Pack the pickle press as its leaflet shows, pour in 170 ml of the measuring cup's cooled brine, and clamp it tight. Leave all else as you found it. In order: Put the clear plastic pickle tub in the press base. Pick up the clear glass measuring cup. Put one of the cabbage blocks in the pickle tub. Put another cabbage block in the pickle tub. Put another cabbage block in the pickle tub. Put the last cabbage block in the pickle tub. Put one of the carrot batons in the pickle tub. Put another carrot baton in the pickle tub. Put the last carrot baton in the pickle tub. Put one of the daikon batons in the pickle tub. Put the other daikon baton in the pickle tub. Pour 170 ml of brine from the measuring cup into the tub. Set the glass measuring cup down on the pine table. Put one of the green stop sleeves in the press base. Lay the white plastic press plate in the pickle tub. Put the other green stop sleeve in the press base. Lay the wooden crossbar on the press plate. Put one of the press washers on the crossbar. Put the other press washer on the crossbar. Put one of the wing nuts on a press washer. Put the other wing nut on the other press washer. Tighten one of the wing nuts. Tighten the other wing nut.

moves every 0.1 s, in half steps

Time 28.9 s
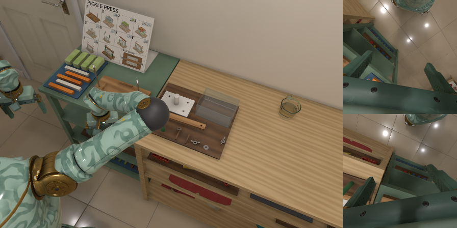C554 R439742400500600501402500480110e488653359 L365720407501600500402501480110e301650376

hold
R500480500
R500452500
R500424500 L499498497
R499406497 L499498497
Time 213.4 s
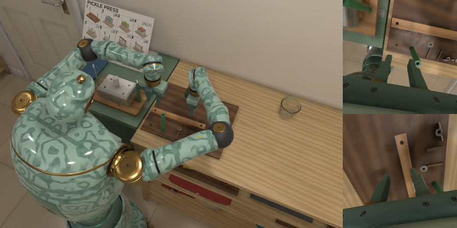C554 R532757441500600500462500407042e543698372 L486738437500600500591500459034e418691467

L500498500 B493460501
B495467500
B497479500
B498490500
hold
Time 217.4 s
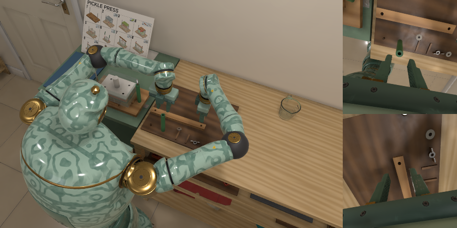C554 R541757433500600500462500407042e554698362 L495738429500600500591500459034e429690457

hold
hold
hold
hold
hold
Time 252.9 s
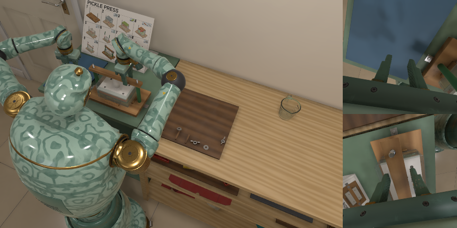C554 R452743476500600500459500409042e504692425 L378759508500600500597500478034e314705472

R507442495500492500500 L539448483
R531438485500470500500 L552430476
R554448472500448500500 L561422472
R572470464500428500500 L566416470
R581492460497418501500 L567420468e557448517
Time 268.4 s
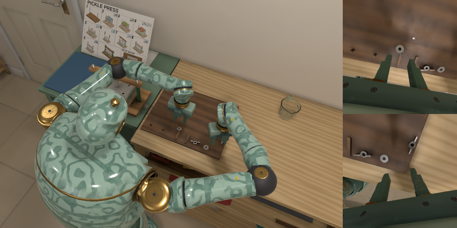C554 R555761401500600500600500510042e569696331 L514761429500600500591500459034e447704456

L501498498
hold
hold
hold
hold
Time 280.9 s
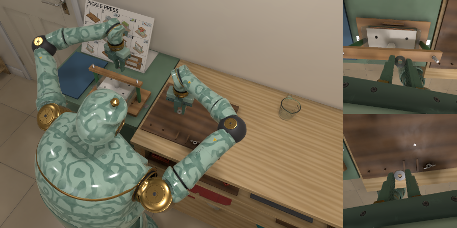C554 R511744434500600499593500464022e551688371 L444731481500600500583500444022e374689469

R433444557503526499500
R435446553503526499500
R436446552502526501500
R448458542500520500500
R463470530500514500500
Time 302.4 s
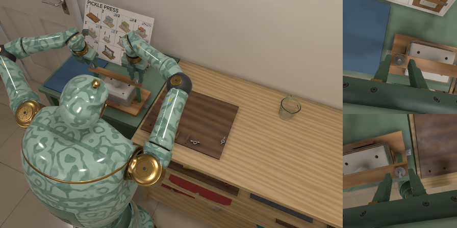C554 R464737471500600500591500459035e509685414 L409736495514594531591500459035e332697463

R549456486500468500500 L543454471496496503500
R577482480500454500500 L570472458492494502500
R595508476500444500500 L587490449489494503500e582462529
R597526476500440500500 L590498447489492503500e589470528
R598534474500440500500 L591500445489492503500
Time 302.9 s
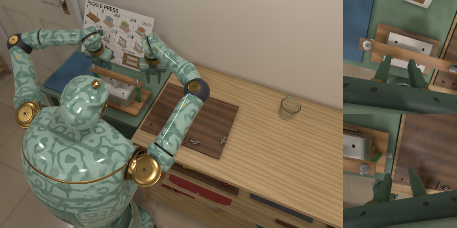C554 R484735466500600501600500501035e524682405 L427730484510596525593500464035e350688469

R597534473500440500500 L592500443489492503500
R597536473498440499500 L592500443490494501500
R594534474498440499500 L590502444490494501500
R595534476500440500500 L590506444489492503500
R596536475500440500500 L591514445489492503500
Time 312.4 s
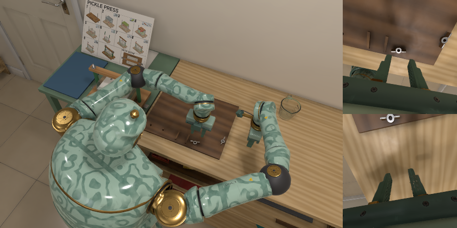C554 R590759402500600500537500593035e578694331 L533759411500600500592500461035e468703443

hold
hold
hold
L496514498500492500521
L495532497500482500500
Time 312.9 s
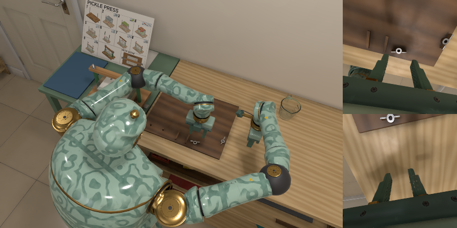C554 R590759402500600500537500593035e578694331 L533761411500600500594500465056e468704443

L495550497500474500500
L495556497501472498500
L495552497500480500500
L498542499
L499532497
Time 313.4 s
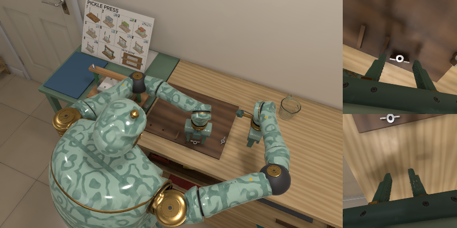C554 R590759402500600500537500593035e578694331 L532774410499600500598501480056e468713444

L499522497
L498512499
hold
hold
hold
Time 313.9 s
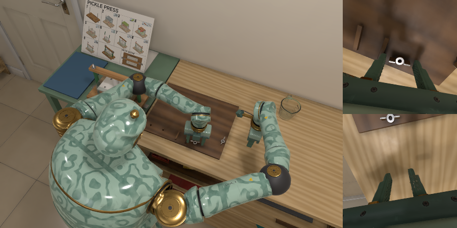C554 R590759402500600500537500593035e578694331 L532776410500600500598500480056e468715444

hold
hold
hold
hold
hold
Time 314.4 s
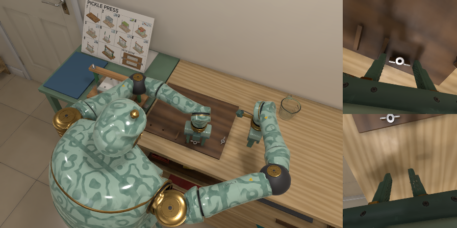C554 R590759402500600500537500593035e578694331 L532776410500600500598500480056e468715444

hold
hold
hold
hold
L500498500500500500460
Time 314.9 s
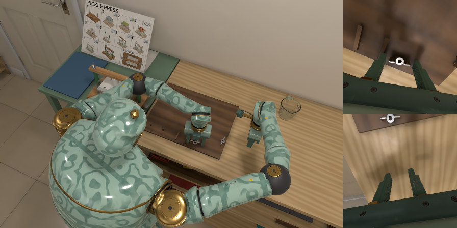C554 R590759402500600500537500593035e578694331 L532776410500600500598500480055e468715444

L500498500500500500460
L498500499501500498490
L498500499501500498490
L498498499500500500490
L500482500
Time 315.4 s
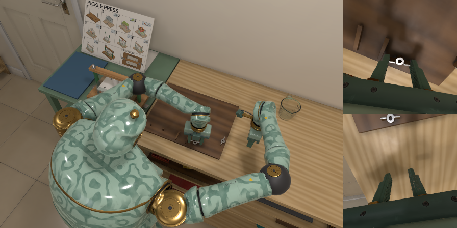C554 R590759402500600500537500593035e578694331 L532776410500600500598500480043e468715444

L500458500
R476498510 L486440513500496500500
R445498522 L469434531500490500500
R432498529 L452440551500482500500
R437498527 L440448565499478502500
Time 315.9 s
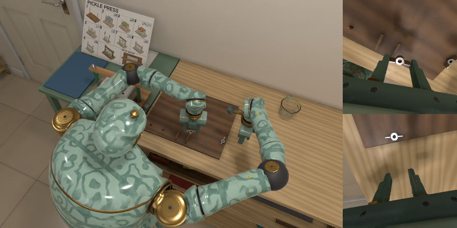C554 R579759406500600500537500593035e578694334 L525761418501600500599499489043e462706450

R444498524 L434454571499476502500
R445498522 L432456570499476502500
R447498522 L434454571502476501500
R447498522 L433454573502476501500
R463498514 L434454571499476502500
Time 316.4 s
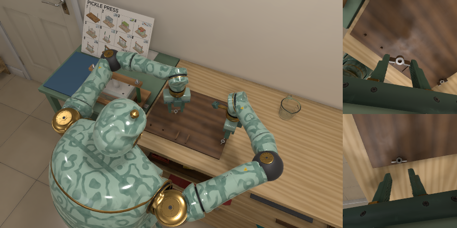C554 R565759413500600500537500593035e575693341 L507749438501600500599499511043e441699462

R484500505 L434454571499476502500
L434454571501476503500
L435456569501476503500
R500498500 L431454572500476500500
L431456572500476500500
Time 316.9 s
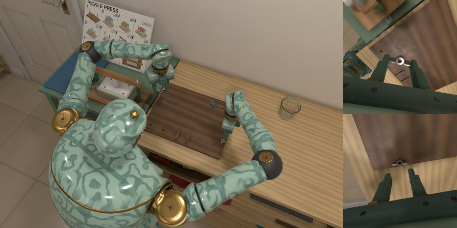C554 R565759413500600500537500593035e575693342 L491738455501600500595500531043e420693466

L434456571501476503500
L438456569501478503500
L448462558500482500500
L462474541500486500500
L478484524502492501500
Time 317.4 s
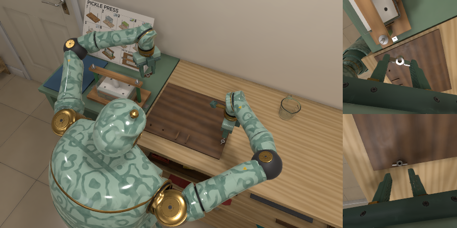C554 R564759413500600500537500593035e575693342 L476728472500600500588500548043e406689465

L491494509502496501500
hold
hold
hold
hold
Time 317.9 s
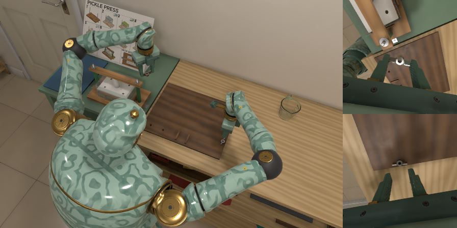C554 R564759413500600500537500593035e575693342 L476728472500600500587500549043e405689465

R501498498
L501498498
hold
hold
hold
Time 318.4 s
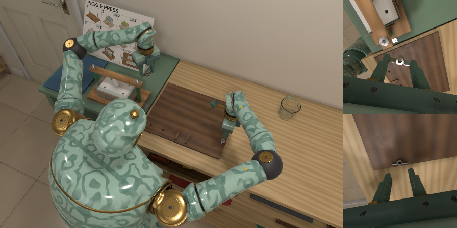C554 R565759413500600500537500593035e575693342 L476728472500600500587500549043e406688465

hold
hold
hold
hold
hold
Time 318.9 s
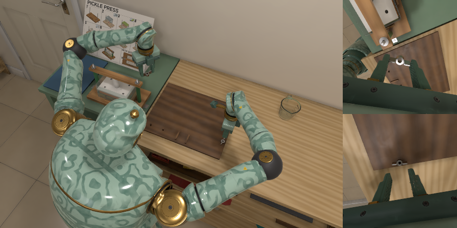C554 R565759413500600500537500593035e575693342 L476728472500600500587500549043e406688465

hold
hold
hold
hold
hold
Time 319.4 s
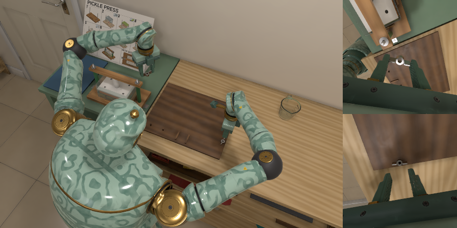C554 R565759413500600500537500593035e575693342 L476728472500600500587500549043e406688465

hold
hold
hold
hold
hold
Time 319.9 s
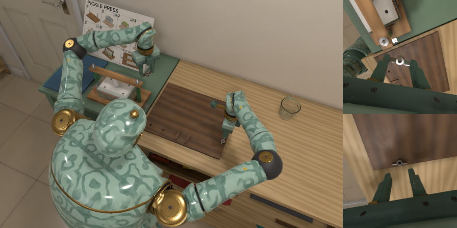C554 R565759413500600500537500593035e575693342 L476728472500600500587500549043e406688465

R498516499500506500521
R498536499500512500500
R498556499500518500500
R498564499500522500500
R496556498500514500500
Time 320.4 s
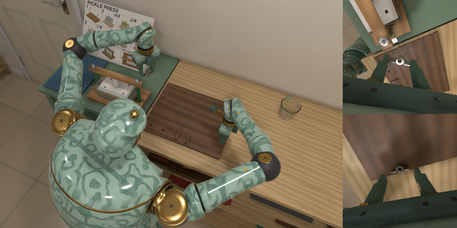C554 R564771413500600500550500587056e576699343 L476728472500600500587500549043e406688465

R499544497
R499530497
R498520499
R500510500
hold
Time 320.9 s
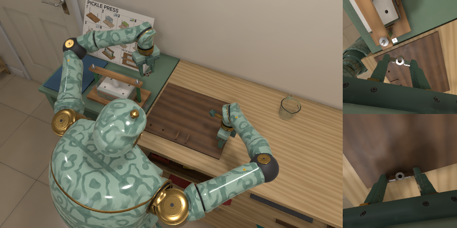C554 R564778413500600500550500587056e576704344 L476728472500600500587500549043e406688465

hold
hold
hold
hold
hold
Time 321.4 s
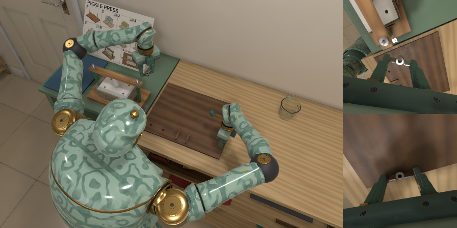C554 R564778413500600500550500587056e576704344 L476728472500600500587500549043e406688465

hold
hold
hold
hold
hold
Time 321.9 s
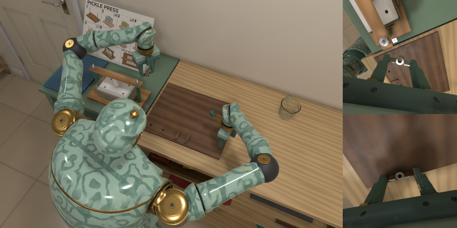C554 R564778413500600500550500587056e576704344 L476728472500600500587500549043e406688465

hold
hold
R498500499500500500460
R498500499500500500460
R498498499500500500460
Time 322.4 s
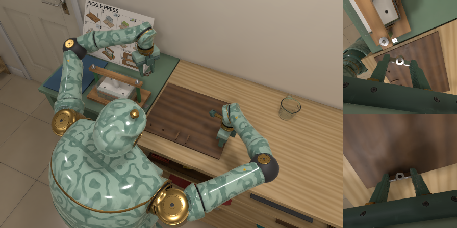C554 R564778413500600500550500587043e576704344 L476728472500600500587500549043e406688465

R500498500500500500490
R500488500500500500490
R499466497500500500490 L497500501
R491440504
R471424516500494500500
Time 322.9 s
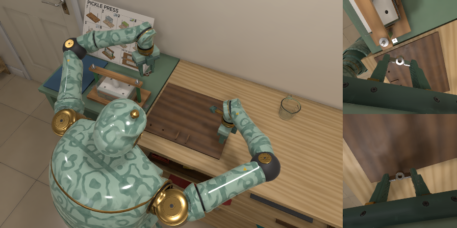C554 R563769414500600500550500587043e576700344 L476728472500600500587500549043e405689465

R449420527500490500500
R434424537500488500500
R425426541500486500500
R424428543500484500500
R424428543500484500500
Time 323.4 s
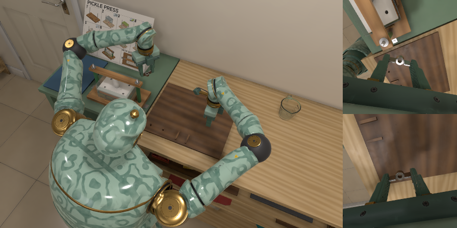C554 R545749424500600500538500592043e567689354 L476728472500600500587500549043e405689465

R425428541500486500500
R423428542500486500500
R425430541500486500500
R433438536500486500500
R449454527502490501500
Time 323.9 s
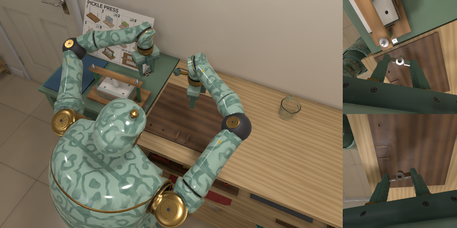C554 R526731435500600499526500597043e552679367 L476728472500600500587500549043e405689465

R468470517502494501500
R487486507
R497496501
hold
hold
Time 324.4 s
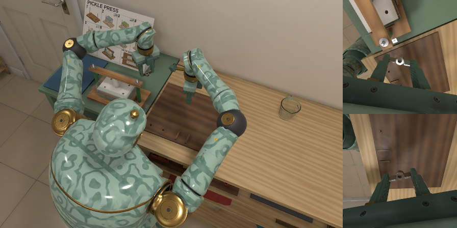C554 R523728437500600500524500597043e548677369 L476728472500600500587500549043e405689465

hold
hold
hold
hold
hold
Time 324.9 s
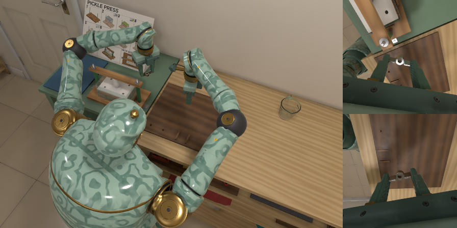C554 R523729437500600500524500597043e548677369 L476728472500600500587500549043e405689465

hold
hold
hold
hold
hold
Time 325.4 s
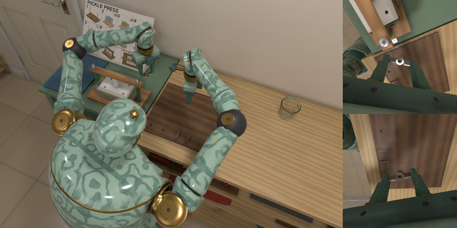C554 R523729437500600500524500597043e548677369 L476728472500600500587500549043e405689465

B500501502
B500509513
B500522530
B500534546
B500542557
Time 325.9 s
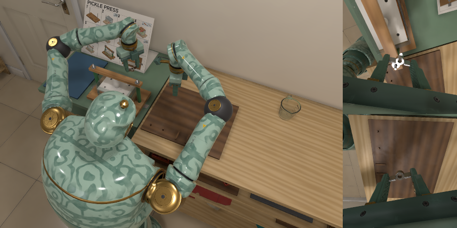C554 R504729451500600500514500599043e539677383 L453728482500600500582500558043e388688467

B499545561
B499543558
B500537550
B500525535
B500512517
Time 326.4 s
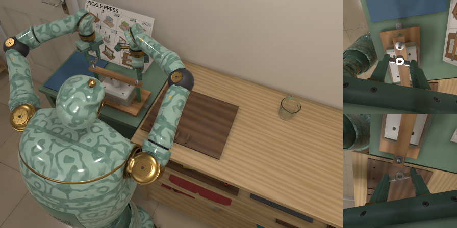C554 R467729471501600500497500600043e512677411 L412728492501600500571500571043e348689466

hold
hold
hold
hold
hold
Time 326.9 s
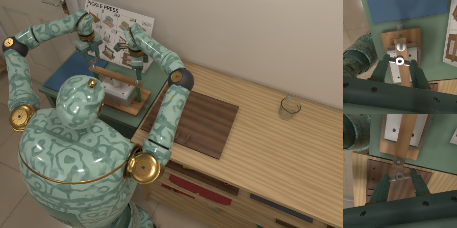C554 R467729471500600500497500600043e511677412 L412728492500600500570500571043e347689466

hold
hold
hold
hold
hold
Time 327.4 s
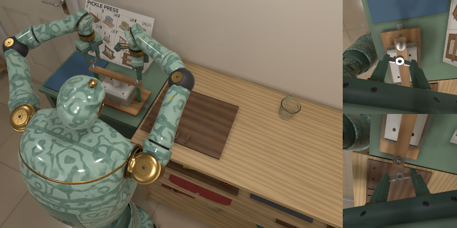C554 R468729471500600500497500600043e511677412 L412728492500600500571500571043e347689466

hold
hold
hold
hold
hold
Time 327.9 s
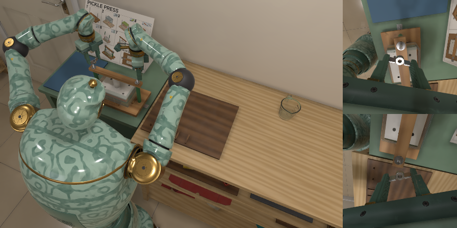C554 R468729471500600500497500600043e511677412 L412728492500600500571500571043e347689466

hold
hold
hold
hold
hold
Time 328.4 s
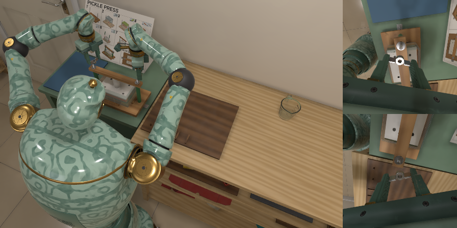C554 R468729471500600500497500600043e511677412 L412728492500600500571500571043e347689466

hold
hold
hold
hold
hold
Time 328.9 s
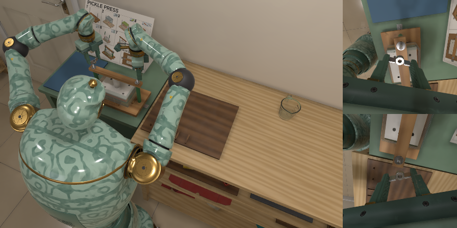C554 R468729471500600500497500600043e511677412 L412728492500600500571500571043e347689466

hold
hold
hold
hold
hold
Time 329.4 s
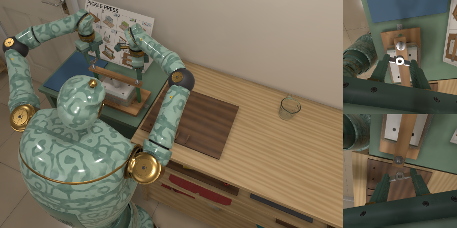C554 R468729471500600500497500600043e511677412 L412728492500600500571500571043e347689466

hold
hold
hold
hold
hold
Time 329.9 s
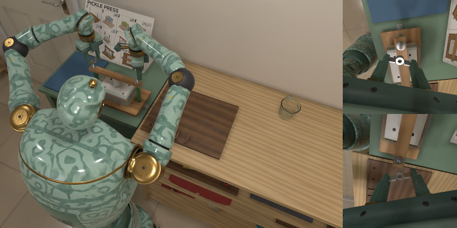C554 R468729471500600500497500600043e511677412 L412728492500600500571500571043e347689466

hold
hold
hold
hold
hold
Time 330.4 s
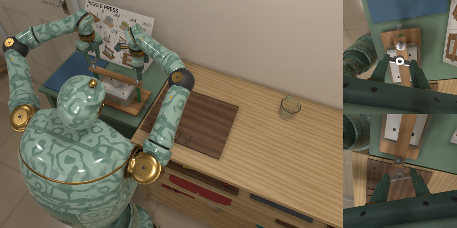C554 R468729471500600500497500600043e511677412 L412728492500600500571500571043e347689466

hold
hold
hold
hold
hold
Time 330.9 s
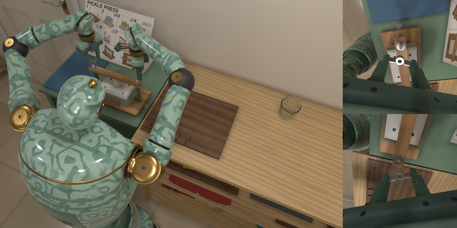C554 R468729471500600500497500600043e511677412 L412728492500600500571500571043e347689466

hold
hold
hold
hold
hold
